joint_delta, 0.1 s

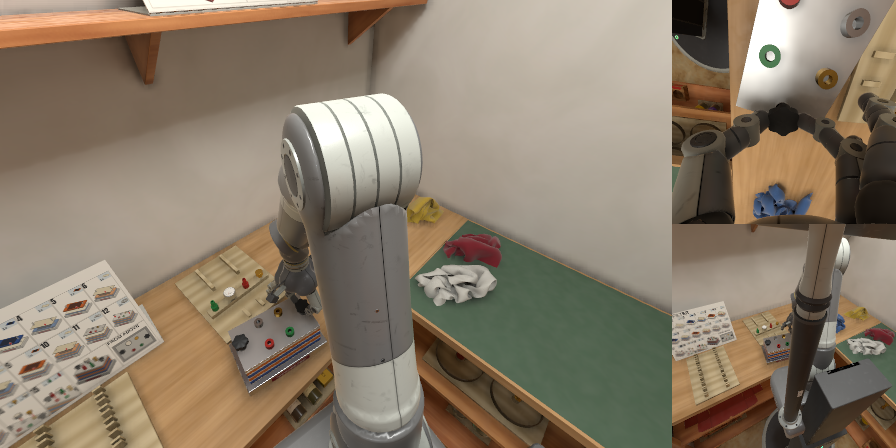R joints 12 13 1 132 -10 39 -39, 442 -72 1017, 2 0 -100, 95 30 2, 31, tips 0 -29 175, 30 94 176, 0 25 177, -30 96 176. Torso joints 842. Base. Head -35 41. Camera 9 109 1719, 62 -43 -66, -57 -82 0

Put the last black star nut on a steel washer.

R460497456504520495723485t500520493i500500500m500470488r500500500
